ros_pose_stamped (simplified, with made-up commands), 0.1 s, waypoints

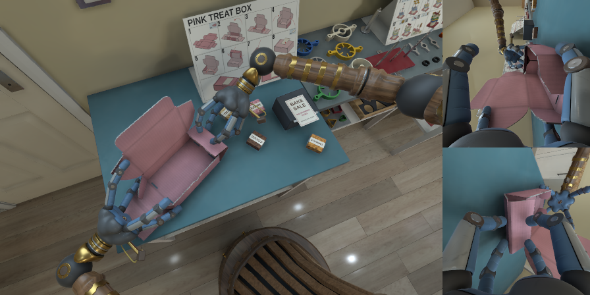R 640 -170 69, -1 81 -59, 67 44 59, 63, tips 0 -41 179, 42 0 179, 0 42 179, -41 0 179. L 619 91 102, 7 -100 5, -70 -9 -71, 195, tips 0 113 177, 110 0 179, 0 -110 178, -112 -3 177. Base. Camera 388 53 763, 26 -28 -93, -71 -71 2
right_pose: {position: {x: 0.6404, y: -0.1697, z: 0.0689}, orientation: {x: -0.317, y: -0.833, z: -0.421, w: 0.169}}
right_gripper: {position: 0.0633}
right_thumb: {thumb_x: 0.0000, thumb_y: -0.0414, thumb_z: 0.1785}
right_index: {index_x: 0.0416, index_y: -0.0003, index_z: 0.1791}
right_middle: {middle_x: 0.0002, middle_y: 0.0416, middle_z: 0.1790}
right_ring: {ring_x: -0.0408, ring_y: -0.0003, ring_z: 0.1785}
left_pose: {position: {x: 0.6186, y: 0.0911, z: 0.1022}, orientation: {x: 0.286, y: -0.626, z: 0.679, w: 0.254}}
left_gripper: {position: 0.1954}
left_thumb: {thumb_x: 0.0000, thumb_y: 0.1129, thumb_z: 0.1773}
left_index: {index_x: 0.1098, index_y: -0.0001, index_z: 0.1788}
left_middle: {middle_x: 0.0004, middle_y: -0.1101, middle_z: 0.1785}
left_ring: {ring_x: -0.1121, ring_y: -0.0032, ring_z: 0.1775}
base: {forward: 0.0000, left: 0.0000, turn_left: 0.000}

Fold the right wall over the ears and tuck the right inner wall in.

right_pose: {position: {x: 0.6509, y: -0.1894, z: 0.0743}, orientation: {x: -0.345, y: -0.807, z: -0.467, w: 0.105}}
right_gripper: {position: 0.0410}
right_thumb: {thumb_x: 0.0000, thumb_y: -0.0289, thumb_z: 0.1788}
right_index: {index_x: 0.0280, index_y: -0.0003, index_z: 0.1791}
right_middle: {middle_x: 0.0002, middle_y: 0.0290, middle_z: 0.1790}
right_ring: {ring_x: -0.0293, ring_y: -0.0003, ring_z: 0.1786}
left_pose: {position: {x: 0.6183, y: 0.0909, z: 0.1027}, orientation: {x: 0.286, y: -0.629, z: 0.677, w: 0.253}}
left_thumb: {thumb_x: 0.0000, thumb_y: 0.1099, thumb_z: 0.1784}
left_index: {index_x: 0.1081, index_y: -0.0001, index_z: 0.1793}
left_middle: {middle_x: 0.0004, middle_y: -0.1093, middle_z: 0.1783}
left_ring: {ring_x: -0.1094, ring_y: 0.0008, ring_z: 0.1783}
base: {forward: -0.0002, left: -0.0005, turn_left: 0.000}
